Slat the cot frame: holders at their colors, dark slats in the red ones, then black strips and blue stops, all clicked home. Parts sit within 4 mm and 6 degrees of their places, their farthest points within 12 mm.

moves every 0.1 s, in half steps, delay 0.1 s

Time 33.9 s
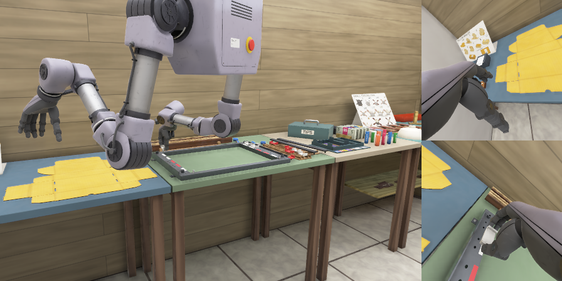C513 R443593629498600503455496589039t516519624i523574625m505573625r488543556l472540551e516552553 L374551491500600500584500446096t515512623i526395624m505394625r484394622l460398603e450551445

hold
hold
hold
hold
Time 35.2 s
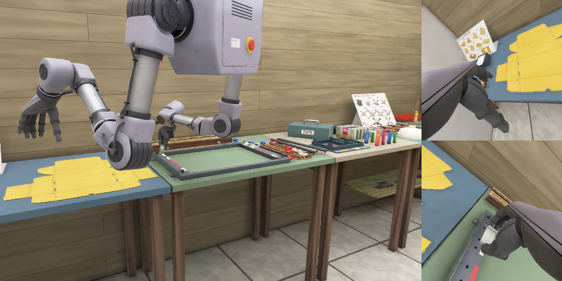C513 R443593630498600503455496589039t516519624i523574625m505573625r488543556l472540551e516553553 L374551491500600500584500446096t515512623i526395624m505394625r484394622l460398603e450551445

R500510500500498500500
R500522500498494500500
R500536498498492502500
R498544498498492502500
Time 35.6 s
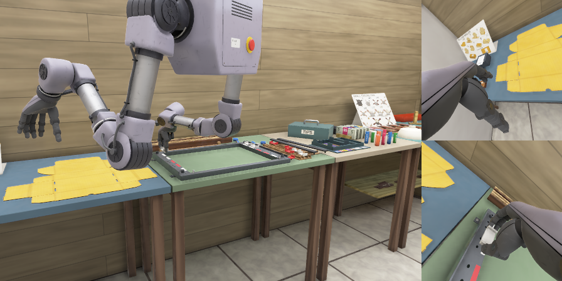C513 R443596630498600502452497588039t516519624i523574625m505573625r488543556l472540551e517553553 L374551491500600500584500446096t515512623i526395624m505394625r484394622l460398603e450551445

R500540498
R500532500498498500500
R500522500
R498518500
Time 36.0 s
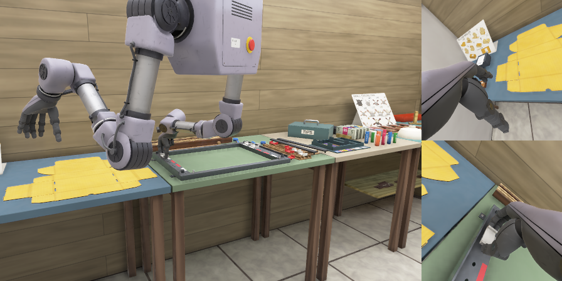C513 R443604629497600501450498586039t516519624i523574625m505573625r488543556l472540551e518553554 L374551491500600500584500446096t515512623i526395624m505394625r484394622l460398603e450551445

R500516500
R502512500
hold
hold
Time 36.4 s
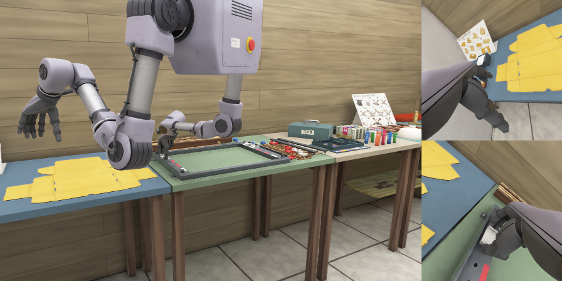C513 R443605629497600501450498586039t516518624i523573625m505573625r488543556l472540551e517553554 L374551491500600500584500446096t515512623i526395624m505394625r484394622l460398603e450551445

hold
R500506500t501524494i499488498m500489497
R500502500t499500500i500499500m500499500
R500500500t500499500i500501500m500501500
hold
R500502498t500501500i500501500m500501500
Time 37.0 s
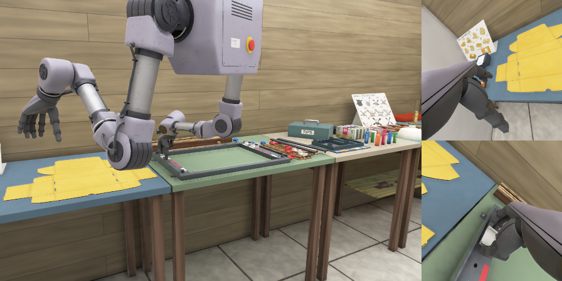C513 R443605630497600501450498586044t516515624i523575625m505574626r488543556l472540551e517553554 L374551491500600500584500446096t515512623i526395624m505394625r484394622l460398603e450551445

R500500498t500501500i500501500m500501500
R500486498t500496500i500505500m500505500
R500474498t500493500i501509500m500508500r500498505l500499504
R504472494498500498500t499496500i501507500r500499505l501497505
R509480486496500496500t499500500i500502500m500502500r500499505l501498506
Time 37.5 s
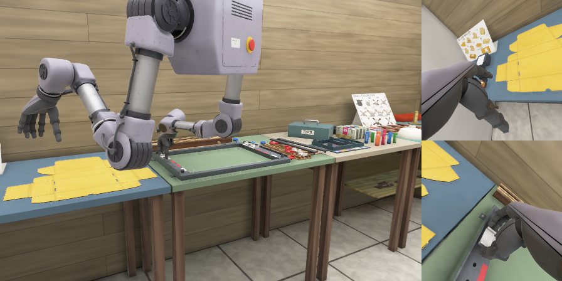C513 R443603629497600501450498586052t516512625i523580625m505579626r488542557l472540552e517553554 L374551491500600500584500446096t515512623i526395624m505394625r484394622l460398603e450551445

R513490475492498494500i500498500m500499500r500499505l500499504
R518500465490498491500t500502500i500497500r500499505l500500503
R516514471492500494500r500499504
R511524483494500496500l500500501
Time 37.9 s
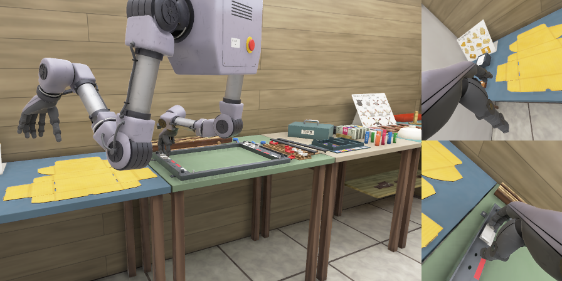C513 R446600624502600496449504586054t515512624i524581625m505581626r489541564l473538558e518553551 L374551491500600500584500446096t515512623i526395624m505394625r484394622l460398603e450551445

R506528492
R504526494
R506532492
R509536490
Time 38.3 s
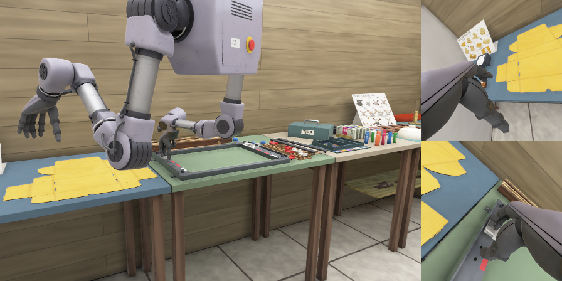C513 R447603622503600495449506586051t515513624i523579625m505579625r489540566l473538559e519553550 L374551491500600500584500446096t515512623i526395624m505394625r484394622l460398603e450551445

R511538491i500502501m500502501
R511540487i500504501
R513540487m500505502
Ri501507501m500506502
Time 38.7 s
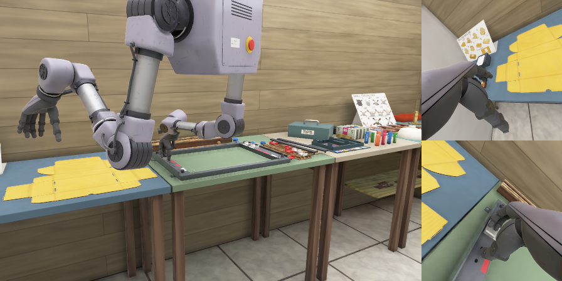C513 R446605623500600497449502586049t515513624i523576624m505577624r489540566l473538559e520553549 L374551491500600500584500446096t515512623i526395624m505394625r484394622l460398603e450551445

Rm500507503
Ri501508502m500508503
R513536487i501509502m500509503
R511528487i501510502
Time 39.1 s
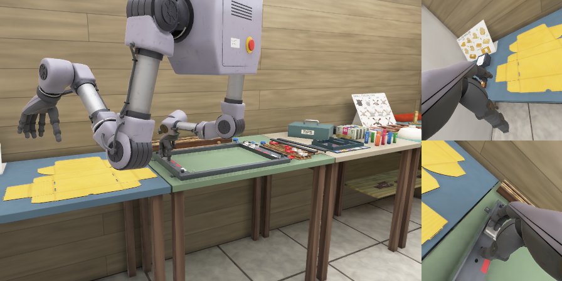C513 R446605623500600498449502586049t515513625i523577624m505577624r489540566l473538559e520553549 L374551491500600500584500446096t515512623i526395624m505394625r484394622l460398603e450551445

R509516490i501510502m500510503
R504496496i501510501m500509503
R501472510494498494500
R500454542498488498500i500504500
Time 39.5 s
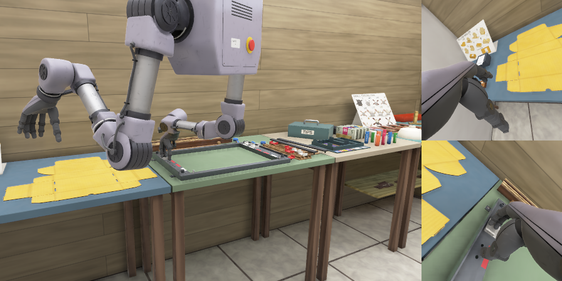C513 R447604621502600495449505586057t515513625i524586626m505585627r489540566l473538559e520553549 L374551491500600500584500446096t515512623i526395624m505394625r484394622l460398603e450551445

R498450570500478502500i500495500m500497499
R503464588502470502500i499493499m500494498
R505478596502468504500
R507492598504468504500m500497499
